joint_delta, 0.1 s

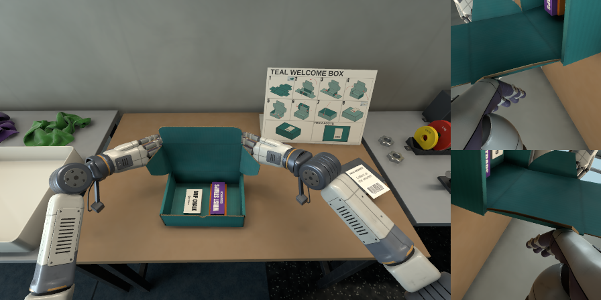R joints 25 30 -39 107 44 -35 -79, 605 -58 175, 91 10 -41, -11 99 0, 96, tips 15 -12 123, 21 106 124, 4 107 125, -13 107 121, -28 104 102. L joints -3 19 17 115 62 -57 -114, 552 312 175, 90 17 -41, -19 98 0, 96, tips 15 12 123, 21 -106 124, 4 -107 125, -13 -107 122, -27 -101 104. Torso joints 741. Base. Head 6 48. Camera 128 8 671, 67 7 -74, 10 -99 0

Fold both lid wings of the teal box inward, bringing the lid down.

R488481511508457484525500t500500500i500500500m500500500r500500500l500500501 L497488493512472507517500t500500500i500501500m500500500r500501500l499497498 B500500500
